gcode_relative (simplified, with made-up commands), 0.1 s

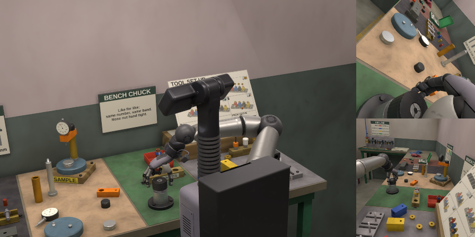R 384 -20 83, 0 0 -100, 53 85 0, 64, tips 13 1 104, 20 77 105, 5 78 105, -8 34 55. Base. Camera -962 700 867, 81 -48 -34, -53 -85 -4

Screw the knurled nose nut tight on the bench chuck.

G91 G1 X0.0 Y0.0 Z0.0 A0.0 B0.0 C0.0 S64.1
